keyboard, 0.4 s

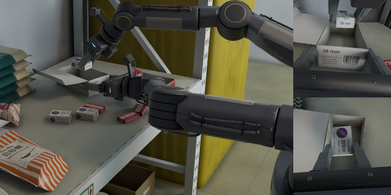R -173 493 1484, -56 76 33, 50 0 87, 39. L -131 543 1445, -75 15 65, 65 0 76, 91. Camera 584, 1 38 93, 100 -4 0

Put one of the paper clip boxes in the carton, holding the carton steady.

R> a11 f32 w4 x3 L> x2
